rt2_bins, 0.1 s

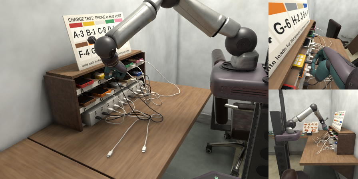R 582 180 190, 48 -13 -87, -27 -96 0, 0, tips 18 38 106, 19 50 107, 7 44 71, -10 40 63, -21 40 57. Base. Camera 112 922 479, 40 -84 -37, -91 -41 -5

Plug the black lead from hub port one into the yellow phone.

0 130 128 128 128 128 128 255 128 128 128 128 128 128 128 128 128 128 128 128 128 128 128 128 128 128
